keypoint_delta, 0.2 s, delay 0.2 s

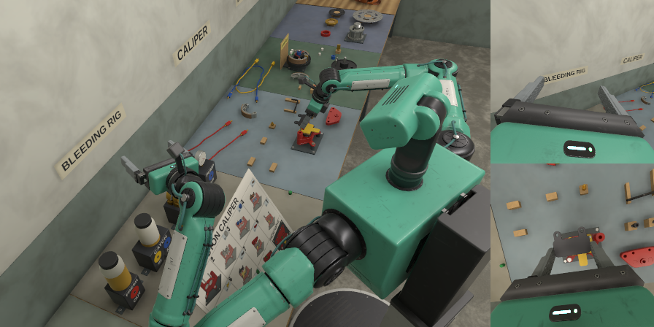R 191 965 1194, -33 93 14, 41 1 91, 71. L -257 600 640, -66 7 75, 74 22 64, 110. Base. Camera 1099, -4 71 70, 100 6 0

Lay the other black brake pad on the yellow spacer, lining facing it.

R523515511504501509496500491 L500500500 B500500500
